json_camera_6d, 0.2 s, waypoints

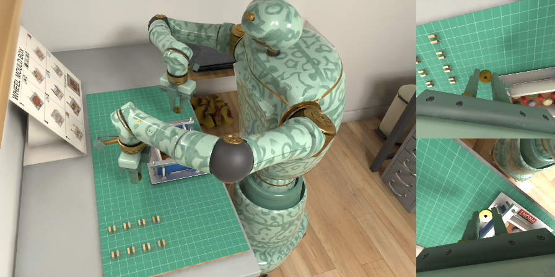R -106 -105 1198, -7 71 70, 90 34 -26, 25. L -205 105 985, -7 71 70, 12 -69 71, 25. Base. Camera 867, 6 -71 -70
{"right": {"position": [-0.106, -0.105, 1.198], "rotation": [0.421, -0.619, 0.663, 0.904, 0.342, -0.256], "gripper": 0.025}, "left": {"position": [-0.205, 0.105, 0.985], "rotation": [-0.990, -0.133, 0.043, 0.124, -0.692, 0.711], "gripper": 0.025}, "base": [0.000, 0.000, 0.000]}

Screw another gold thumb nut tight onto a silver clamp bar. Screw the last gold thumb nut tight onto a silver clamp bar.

{"right": {"position": [-0.092, -0.107, 1.182], "rotation": [-0.018, -0.705, 0.709, 0.998, 0.036, 0.061], "gripper": 0.000}, "left": {"position": [-0.188, 0.076, 0.988], "rotation": [-0.926, 0.220, -0.307, -0.372, -0.669, 0.643], "gripper": 0.015}, "base": [0.000, 0.000, 0.000]}
